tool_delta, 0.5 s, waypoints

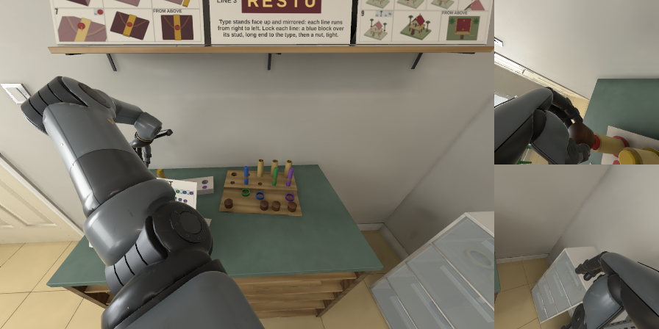R 515 205 55, 0 100 0, 79 0 61, 96, tips 17 -13 122, 29 106 123, 6 107 125, -18 107 121. L -477 450 607, -13 97 -22, 88 0 -48, 31, tips 17 -24 123, 26 -72 124, 6 -72 124, -14 -43 56. Base. Head 52 37. Camera 636, 0 60 80, 100 0 0

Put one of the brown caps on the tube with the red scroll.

R500500500 L506501521501502500485t502479494i499510497m500511496r500500500 B500500500
